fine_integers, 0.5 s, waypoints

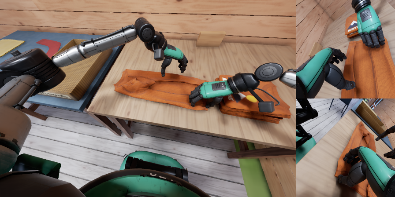R 421 -160 817, 0 2 -100, 1 100 2, 46, tips 15 16 124, 21 77 125, 4 77 125, -13 77 122, -28 79 110. L 530 -15 894, 5 -7 -100, -39 92 -9, 76, tips 15 -2 124, 21 -92 125, 4 -93 125, -13 -92 121, -28 -95 107. Base. Head 11 46. Camera 160 16 1219, 53 14 -84, 20 -98 -4
42054,-15991,81702,-126,-31399,-331,4604,1509,1630,12387,2119,7734,12507,411,7735,12511,-1278,7746,12189,-2786,7927,10953,53038,-1538,89421,-6257,30442,-1269,7562,1533,-174,12441,2101,-9152,12521,412,-9321,12512,-1261,-9165,12129,-2793,-9496,10707,0,0,0,2004,8010

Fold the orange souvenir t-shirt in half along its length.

42027,-16016,81592,-125,-31383,-289,4679,1482,1699,12360,2078,7757,12570,450,7811,12617,-1274,7721,12191,-2782,7946,10951,54709,-8316,89193,-3059,31152,-728,5929,1535,-956,12436,2098,-8357,12523,415,-8521,12513,-1249,-8432,12129,-2771,-8656,10932,-2,-11,-3,2006,8001
